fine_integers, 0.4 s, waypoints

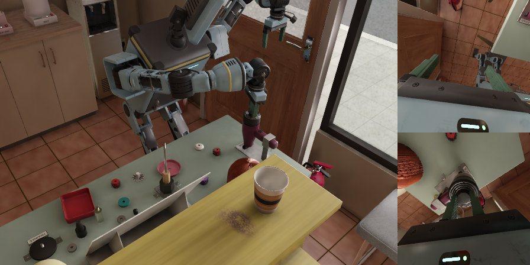R 534 93 1004, -1 0 -100, -91 41 1, 28. L 327 425 1155, 0 0 -100, 0 -100 0, 110. Base. Camera 1335 -890 1900, -59 50 -63, 64 77 2
53417,9301,100397,17056,-26341,-81,2787,32743,42507,115540,31410,26,-3,11000,0,0,0

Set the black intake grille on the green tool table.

53391,9312,100604,26897,-16255,-95,76,32711,42499,115607,31411,30,8,11000,-2,-8,-1
